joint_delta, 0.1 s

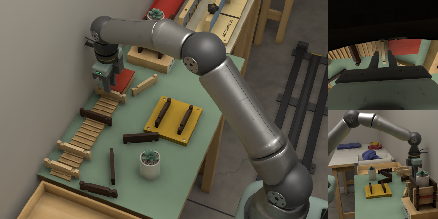R joints 17 42 -3 74 2 64 -20, 628 -204 67, 0 0 -100, -1 -100 0, 24. Torso joints 457. Camera 113 688 1135, 23 -61 -76, -93 -37 2

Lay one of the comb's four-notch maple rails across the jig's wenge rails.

R500510501509500481500500
